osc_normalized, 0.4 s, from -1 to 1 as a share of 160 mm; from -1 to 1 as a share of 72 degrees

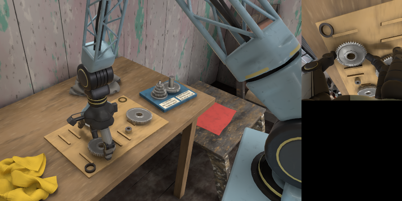R 613 -131 792, -1 0 -100, 84 -54 -1, 85, tips 0 -57 176, 30 119 162, 0 52 178, -30 119 162. Camera 170 457 1483, 33 -75 -57, -90 -44 5

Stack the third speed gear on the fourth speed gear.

[0.002, -0.001, 0.014, 0.000, 0.000, 0.000, 0.08, 0.000, 0.033, -0.015, 0.000, -0.061, 0.040, 0.000, -0.017, -0.012, 0.000, -0.044, 0.033]
